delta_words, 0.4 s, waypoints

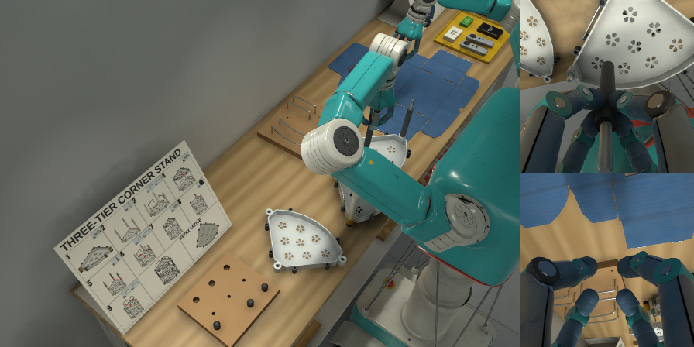R 447 1071 1369, -24 95 -20, -6 -22 -97, 26, tips 0 -20 123, 20 0 123, 0 19 123, -20 0 123. L 278 929 926, 1 100 0, 11 0 99, 11, tips 0 12 123, 12 0 123, 0 -12 123, -12 0 123. Camera 1268, 0 77 63, 100 0 0

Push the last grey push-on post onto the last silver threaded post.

R left 40 near 10 open 1t500500500i500500500m500500500r499500500 L left 5 near 20 ccw 4 close 11t500490495i486501493m500514492r512501494
